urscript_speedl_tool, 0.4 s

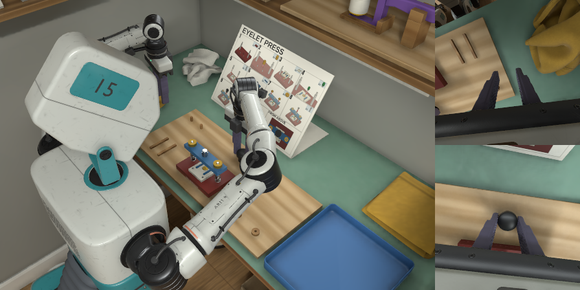R 74 987 995, 0 100 0, 65 0 -76, 41. L -194 906 1195, 1 100 0, -47 0 88, 37. Base. Camera 1031, 0 69 72, 100 1 0

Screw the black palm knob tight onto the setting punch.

speedl(in_tool([-0.002, -0.002, -0.015, 0.00, 0.00, -0.02]), a=5) # right
rq_move(195) # right
speedl(in_tool([0.000, 0.000, 0.000, 0.00, 0.00, 0.00]), a=5) # left
rq_move(181) # left
set_base([0.000, 0.000, 0.000])
